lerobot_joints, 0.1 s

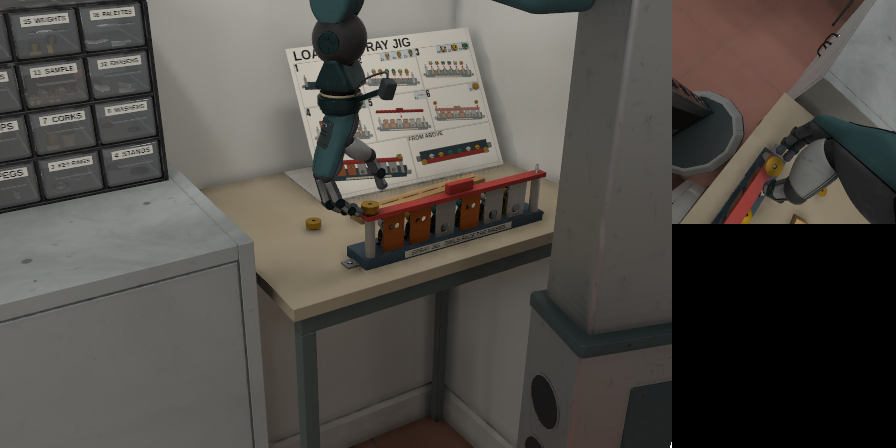R joints -52 69 113 -2 -49, 273 244 122, 12 -59 -80, -15 79 -60, 39, tips 15 20 125, 23 74 125, 6 74 125. Torso joints 942. Base. Camera -722 516 551, 89 -20 -42, -23 -97 -2
{"j1.pos": -51.6, "j2.pos": 68.9, "j3.pos": 112.9, "j4.pos": -2.0, "j5.pos": -49.3, "grip.pos": 41, "thumb_x.pos": 14.9, "thumb_y.pos": 19.6, "thumb_z.pos": 124.6, "index_x.pos": 23.4, "index_y.pos": 73.6, "index_z.pos": 125.3, "middle_x.pos": 6.5, "middle_y.pos": 73.6, "middle_z.pos": 125.3, "t1.pos": 941.8, "forward.pos": 0.0, "left.pos": 0.0, "turn_left.pos": 0.0}

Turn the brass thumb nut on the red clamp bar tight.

{"j1.pos": -54.2, "j2.pos": 68.8, "j3.pos": 114.9, "j4.pos": -3.3, "j5.pos": -75.7, "grip.pos": 40, "thumb_x.pos": 15.0, "thumb_y.pos": 18.9, "thumb_z.pos": 124.7, "index_x.pos": 23.4, "index_y.pos": 73.7, "index_z.pos": 125.3, "middle_x.pos": 6.4, "middle_y.pos": 73.8, "middle_z.pos": 125.3, "t1.pos": 941.8, "forward.pos": -0.1, "left.pos": 0.0, "turn_left.pos": 0.0}
